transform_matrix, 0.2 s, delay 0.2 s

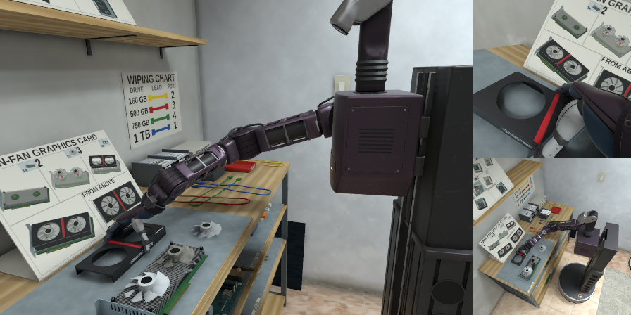R 620 149 23, 7 34 -94, 100 -6 5, 81, tips 14 -21 98, 18 98 99, 3 96 102, -10 97 98, -23 96 79. Base. Camera 176 749 442, 23 -93 -27, -97 -23 -3
matrix: 0.038 0.997 0.066 0.620 0.938 -0.059 0.343 0.149 0.346 0.049 -0.937 0.023; gripper: 0.081; thumb: 0.014 -0.021 0.098; index: 0.018 0.098 0.099; middle: 0.003 0.096 0.102; ring: -0.010 0.097 0.098; little: -0.023 0.096 0.079
base: 0.000 0.000 0.000

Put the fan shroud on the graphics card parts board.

matrix: 0.039 0.997 0.064 0.620 0.937 -0.059 0.346 0.148 0.348 0.046 -0.936 0.026; thumb: 0.013 -0.026 0.094; index: 0.018 0.105 0.094; middle: 0.003 0.104 0.096; ring: -0.011 0.105 0.092; little: -0.024 0.102 0.073
